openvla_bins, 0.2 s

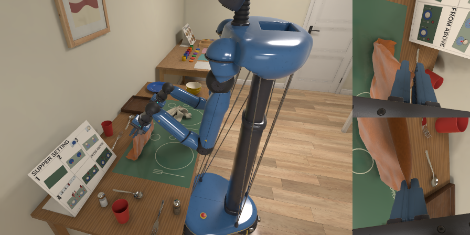R -175 -46 1414, -55 60 58, -80 -58 -15, 3. L -241 94 1160, -55 60 58, -79 -59 -15, 10. Base. Camera 1719, -1 -83 -56

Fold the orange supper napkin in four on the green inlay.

139 139 132 127 131 123 0 140 140 133 126 131 123 16 128 128 128
